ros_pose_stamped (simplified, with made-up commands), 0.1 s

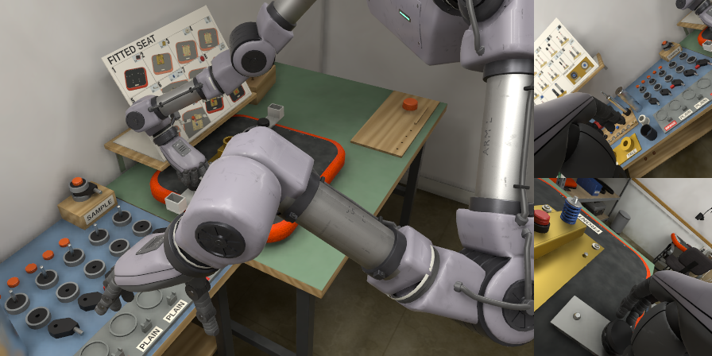R 418 -321 80, 0 0 -100, -73 68 0, 46, tips 15 16 124, 23 77 125, 5 77 125, -11 40 66, -27 37 60. L 475 325 405, 6 7 -100, -74 67 0, 96, tips 15 12 123, 26 -105 124, 5 -106 125, -16 -106 122, -40 -102 103. Base. Camera 427 719 893, -15 -77 -62, -98 21 -3
right_pose: {position: {x: 0.4182, y: -0.3207, z: 0.0799}, orientation: {x: -0.397, y: 0.918, z: 0.002, w: 0.002}}
right_gripper: {position: 0.0460}
right_thumb: {thumb_x: 0.0146, thumb_y: 0.0160, thumb_z: 0.1240}
right_index: {index_x: 0.0232, index_y: 0.0768, index_z: 0.1251}
right_middle: {middle_x: 0.0050, middle_y: 0.0773, middle_z: 0.1250}
right_ring: {ring_x: -0.0113, ring_y: 0.0401, ring_z: 0.0661}
right_little: {little_x: -0.0270, little_y: 0.0375, little_z: 0.0597}
left_pose: {position: {x: 0.4751, y: 0.3248, z: 0.4047}, orientation: {x: -0.407, y: 0.913, z: 0.018, w: 0.040}}
left_gripper: {position: 0.0960}
left_thumb: {thumb_x: 0.0151, thumb_y: 0.0120, thumb_z: 0.1231}
left_index: {index_x: 0.0259, index_y: -0.1055, index_z: 0.1244}
left_middle: {middle_x: 0.0050, middle_y: -0.1062, middle_z: 0.1253}
left_ring: {ring_x: -0.0161, ring_y: -0.1063, ring_z: 0.1217}
left_little: {little_x: -0.0397, little_y: -0.1021, little_z: 0.1032}
base: {forward: 0.0000, left: 0.0000, turn_left: 0.000}

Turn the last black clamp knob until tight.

right_pose: {position: {x: 0.4173, y: -0.3215, z: 0.0800}, orientation: {x: -0.402, y: 0.916, z: 0.001, w: -0.003}}
right_gripper: {position: 0.0462}
right_thumb: {thumb_x: 0.0154, thumb_y: 0.0155, thumb_z: 0.1240}
right_index: {index_x: 0.0229, index_y: 0.0767, index_z: 0.1251}
right_middle: {middle_x: 0.0050, middle_y: 0.0766, middle_z: 0.1249}
right_ring: {ring_x: -0.0113, ring_y: 0.0401, ring_z: 0.0662}
right_little: {little_x: -0.0271, little_y: 0.0375, little_z: 0.0597}
left_pose: {position: {x: 0.4748, y: 0.3246, z: 0.4046}, orientation: {x: -0.407, y: 0.913, z: 0.018, w: 0.040}}
left_thumb: {thumb_x: 0.0150, thumb_y: 0.0119, thumb_z: 0.1231}
left_index: {index_x: 0.0259, index_y: -0.1054, index_z: 0.1244}
left_little: {little_x: -0.0397, little_y: -0.1020, little_z: 0.1032}
base: {forward: 0.0001, left: 0.0001, turn_left: 0.000}
